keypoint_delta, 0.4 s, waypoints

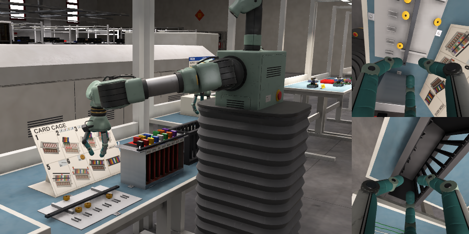R 147 376 2038, -1 100 0, -82 -1 57, 30, tips 0 -23 147, 20 12 146, -20 11 147. L -296 437 1442, -2 100 -1, -99 -2 -14, 35, tips 0 26 146, 22 -13 146, -22 -13 147. Base. Camera 627, 0 20 98, 100 -2 0

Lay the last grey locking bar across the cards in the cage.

R500500500503500497496500502i499500500m500500500 L449638436505501482504500518t500500500i500500500m500500500 B500500500
